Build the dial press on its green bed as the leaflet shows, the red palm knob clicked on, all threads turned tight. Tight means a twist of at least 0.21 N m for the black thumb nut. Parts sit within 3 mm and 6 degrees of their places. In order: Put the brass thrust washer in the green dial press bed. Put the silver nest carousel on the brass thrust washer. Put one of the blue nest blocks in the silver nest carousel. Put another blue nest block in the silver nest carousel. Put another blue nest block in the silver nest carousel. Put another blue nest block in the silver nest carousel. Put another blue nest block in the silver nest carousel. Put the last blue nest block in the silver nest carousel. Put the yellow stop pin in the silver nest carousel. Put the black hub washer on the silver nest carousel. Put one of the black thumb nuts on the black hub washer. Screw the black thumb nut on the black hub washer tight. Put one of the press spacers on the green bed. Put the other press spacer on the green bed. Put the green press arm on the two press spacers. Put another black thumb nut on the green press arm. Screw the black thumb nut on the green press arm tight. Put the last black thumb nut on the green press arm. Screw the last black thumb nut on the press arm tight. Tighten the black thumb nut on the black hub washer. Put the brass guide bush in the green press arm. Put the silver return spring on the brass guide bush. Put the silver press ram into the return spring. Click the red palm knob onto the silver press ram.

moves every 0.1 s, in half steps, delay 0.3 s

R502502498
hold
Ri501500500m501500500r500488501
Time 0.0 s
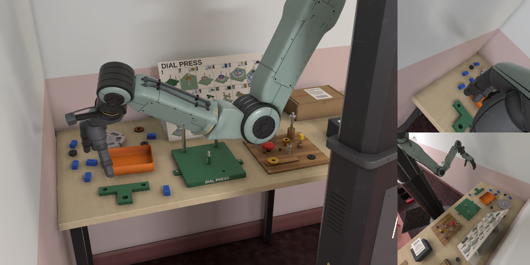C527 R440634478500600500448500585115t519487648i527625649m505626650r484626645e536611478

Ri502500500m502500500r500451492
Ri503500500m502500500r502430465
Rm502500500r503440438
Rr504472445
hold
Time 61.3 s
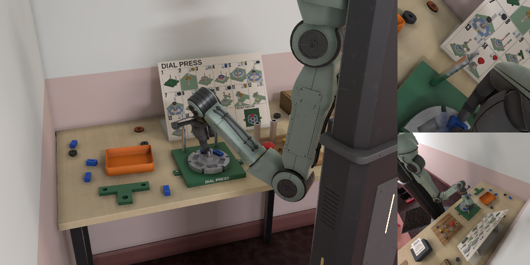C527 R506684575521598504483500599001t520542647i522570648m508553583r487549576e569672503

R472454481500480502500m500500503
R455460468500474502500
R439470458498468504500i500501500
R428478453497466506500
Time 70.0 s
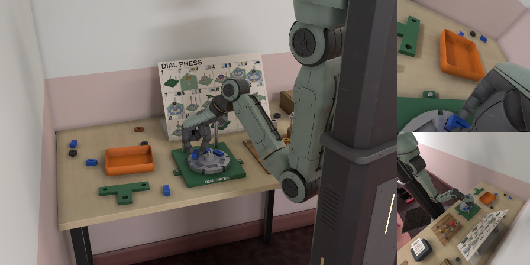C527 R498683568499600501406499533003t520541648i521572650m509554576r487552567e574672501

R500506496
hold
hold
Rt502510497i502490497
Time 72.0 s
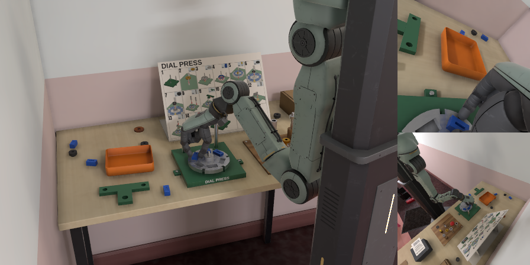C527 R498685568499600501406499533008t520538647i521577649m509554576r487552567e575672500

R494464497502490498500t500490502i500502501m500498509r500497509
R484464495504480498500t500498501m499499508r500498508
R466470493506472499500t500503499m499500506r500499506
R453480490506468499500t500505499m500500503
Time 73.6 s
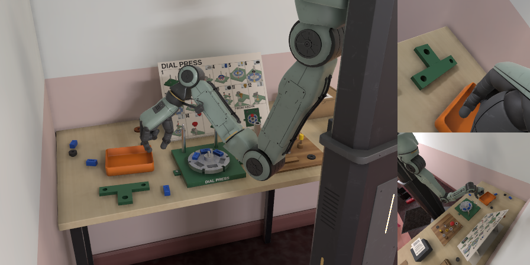C527 R464676564492598516410500457015t520532649i521580650m508553589r487548579e550666521

R486510495502488502500
R498504498
hold
hold
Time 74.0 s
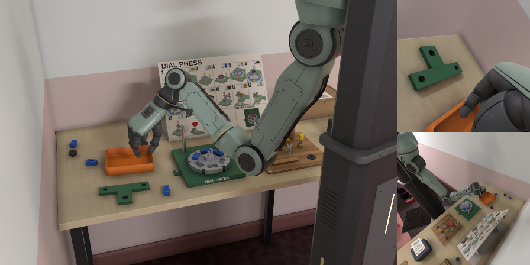C527 R455679563488598517419500441015t520532649i521580650m508553589r487548579e545664524

B501500500
B509500500
B522500500
B532500500
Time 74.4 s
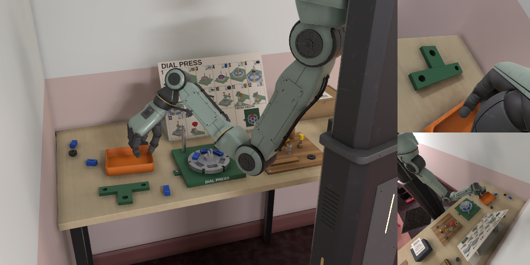C527 R455679563487598517420500440015t520532649i521580650m508553589r487548579e545664524

B533500500
B524500500
B510500500
hold
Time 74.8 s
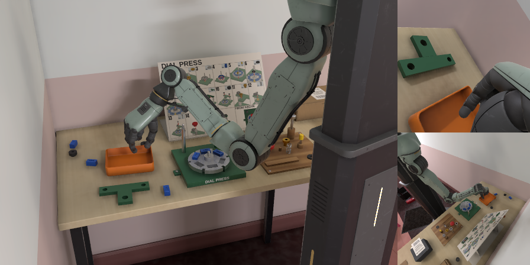C527 R450679572487598517420499441015t520532649i521580650m508553589r487548579e540664532

hold
hold
hold
hold
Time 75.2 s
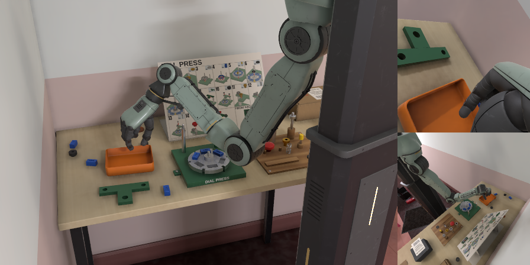C527 R448680576487598517420500440015t520532649i521580650m508553589r487548579e535662539

hold
hold
hold
hold
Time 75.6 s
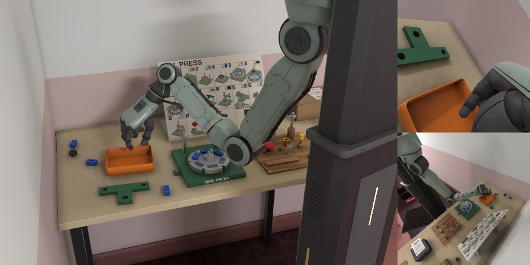C527 R448680575487598517420500440015t520532649i521580650m508553589r487548579e535662539

R486498499502490502500
R470498497504480502500
R458498494504472502500
R452496494506468505500
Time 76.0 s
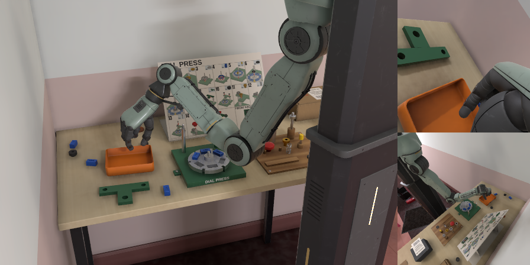C527 R448680575487598517420500440015t520532649i521580650m508553589r487548579e535662539

R450496494505468507500
R452496494503468506500
R452498494503466506500
R450498496503466506500
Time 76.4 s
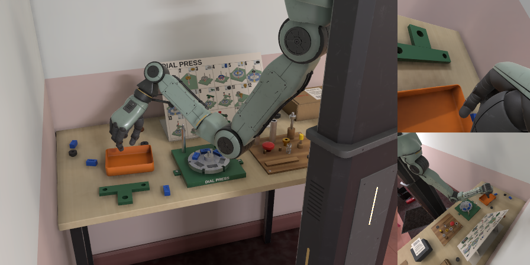C527 R438679574480597517436500423015t520532649i521580650m508553589r487548579e528658543

R450498496503468506500
R452500496503468508500
R454502494501468508500
R456502496501470506500
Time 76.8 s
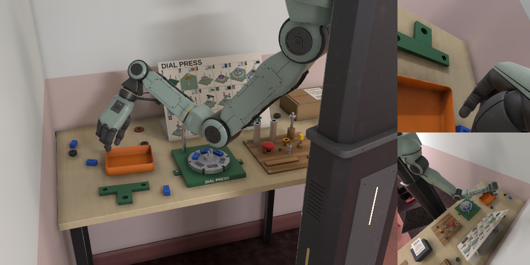C527 R426678573472595513458500409015t520532649i521580650m508553589r487548579e518651547

R464506499501476506500
R476508498502482504500
R490504499
R498500500
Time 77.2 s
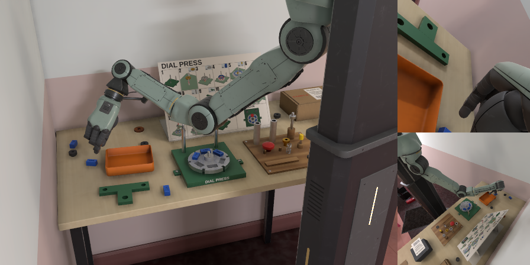C527 R416679572465593507480500402015t520532649i521580650m508553589r487548579e508642552

R502500500500500502500
hold
R500500500500500500500
R498502500
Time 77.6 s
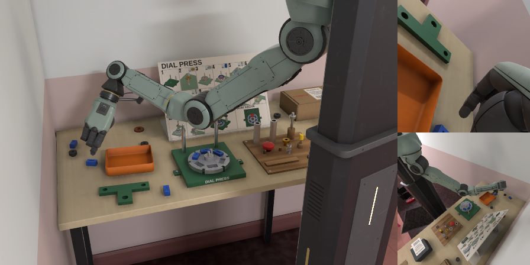C527 R413680572463593505486500401015t520532649i521580650m508553589r487548579e505638553

R494514501
R488530503
R482544502
R480548502
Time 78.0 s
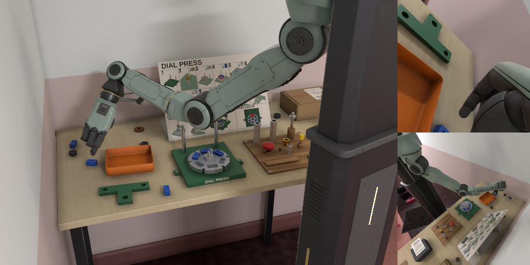C527 R413681572463593505486500401015t520532649i521580650m508553589r487548579e505638553

R484538503
R492526501
R498514502
hold
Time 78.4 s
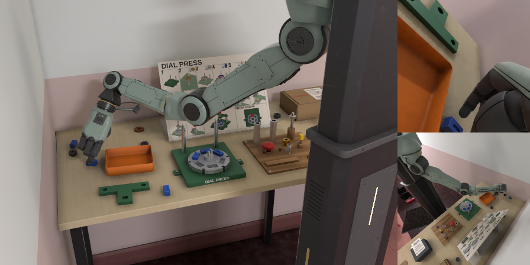C527 R409690572463593505486500401015t520532649i521580650m508553589r487548579e502635554

hold
hold
hold
hold
R500498502
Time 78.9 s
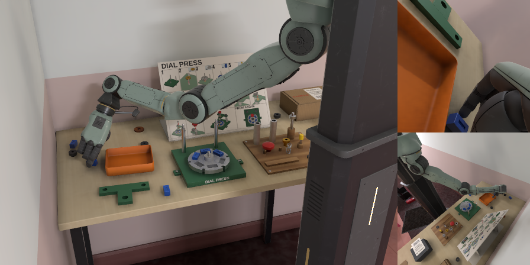C527 R408693573463593505486500401015t520532649i521580650m508553589r487548579e501634554

R498498502
hold
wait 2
Rt500503500i500496500
Rt499504500i500495500
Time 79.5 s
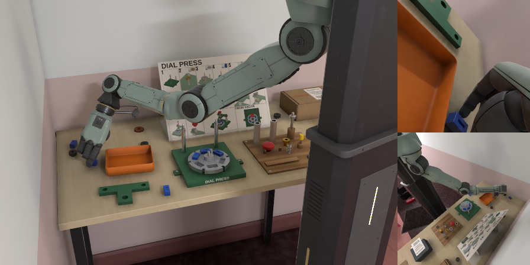C527 R408693573463593505486500401015t520532649i521580650m508553589r487548579e501633555

Rt499504500i500495500
Rt500504500i501495500
Rt500504500i500495500
Rt500504500i500495500
Rt500499500i500499500
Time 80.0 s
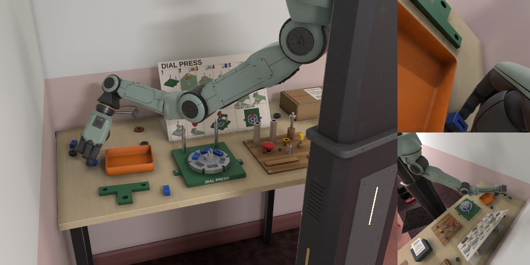C527 R408693573463593505486500401009t519536649i521575650m508553589r487548579e501633555

Rt501505498i501494498m500500499r500500499
Rt501511497i502489496m500500496r500500497
Rt502516495i503486495r500500496
R500494500i502487495m500500496
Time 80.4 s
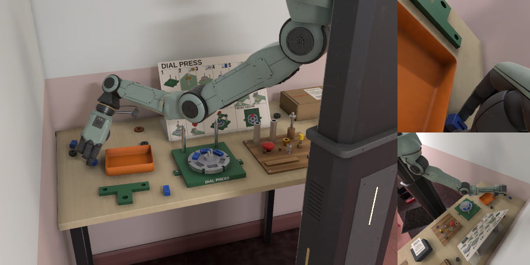C527 R408693573463593505486500401006t519537649i521572651m508553589r487548579e501633555

R500480500i502486496m500500496r500500497
R502460500500504498500i502486495m500500496r500500497
R504440500500508498500m500500496r500500497
R514432499500510500500m500500496r500501497
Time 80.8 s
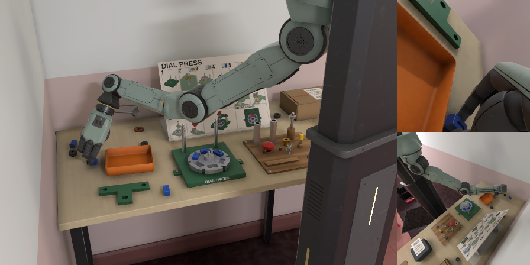C527 R408692573463593505486500401003t520539648i522571650m508553585r487548575e501633555

R530434501500514500500r500501497
R544442504500516500500m500500497r500501497
R558452505498514500500m500501497r500501497
R570464504498514500500
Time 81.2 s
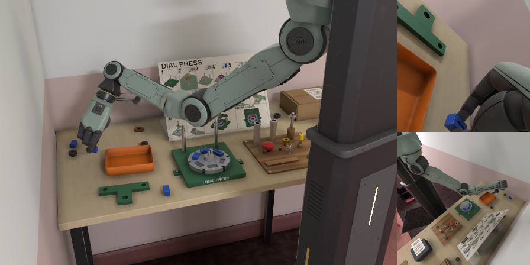C527 R410678573464593508480501402003t520539648i522571650m508553580r487549571e503636554

R582476505500518500500
R592486506500518500500m500500499r500502499
R598496507498518498500
R598504507498520498500
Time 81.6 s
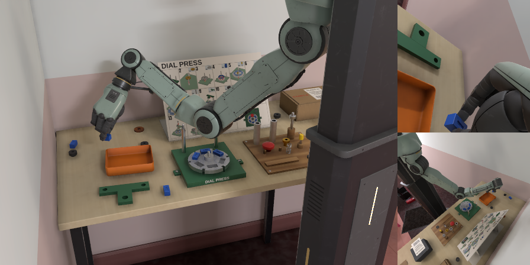C527 R424668574464593513468500405004t520539648i522571650m508554577r487550568e512645551

R594512506498518498500
R588518506498516498500
R576522507500514498500
R562522505500512498500
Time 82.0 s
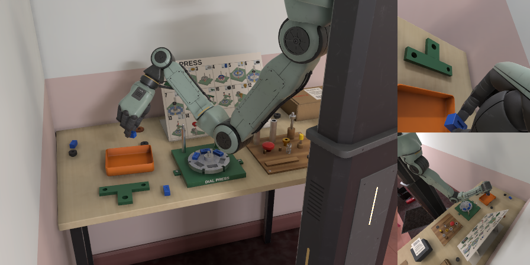C527 R446667575466592518454500411004t520539648i522571650m508554576r487552567e527656547

R544522504500510498500
R528522502500508498500
R514514501
hold
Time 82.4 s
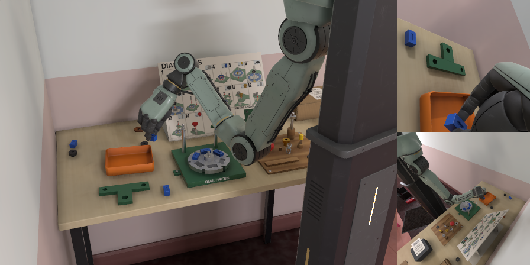C527 R461672576469593521445500416004t520539648i522571650m508554576r487552567e540663541

hold
hold
B494500500
B481500500
R502498496 B467500500
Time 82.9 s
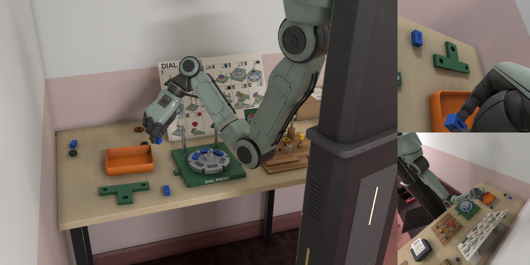C527 R464674577470593522443501418004t520539648i522571650m508554576r487552567e544665539

B458500502
R510496481502500502500 B456500502
B461500500
B471500499
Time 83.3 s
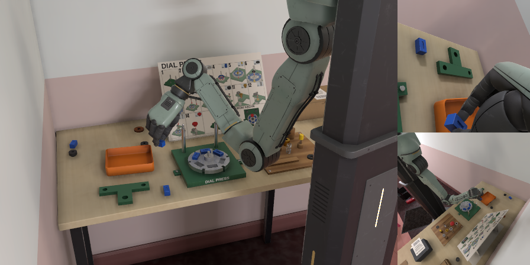C527 R468675571471593521443500418004t520539648i522571650m508554576r487552567e548665532

B486500499
hold
hold
Rt503514496
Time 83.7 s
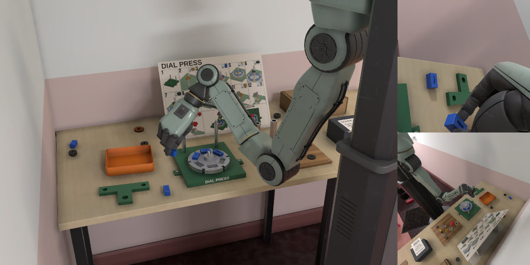C527 R479673554469592522443500418004t520539648i522571650m508554576r487552567e558666515

hold
hold
hold
hold
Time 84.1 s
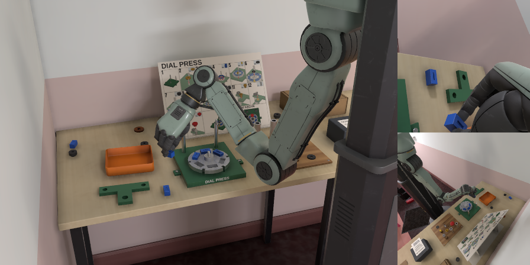C527 R475675555470593521443501418004t520539648i522571650m508554576r487552567e558666515

hold
hold
R512502497500504500500
R532500499500506500500
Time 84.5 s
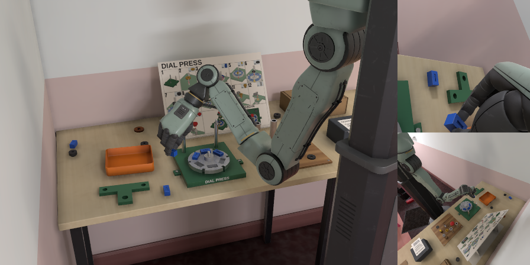C527 R478674556469593521443500418004t520539648i522571650m508554576r487552567e558666515

R548500500500510500500
R554504499500512500500
R558506499500514500500
R560508501502514500500
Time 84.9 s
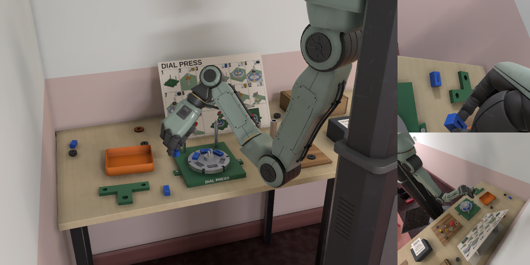C527 R481674556470593522440500420004t520539648i522571650m508554576r487552567e560667514

R554508501502514500500
R544508500500512498500
R530510499500508498500
R518512500
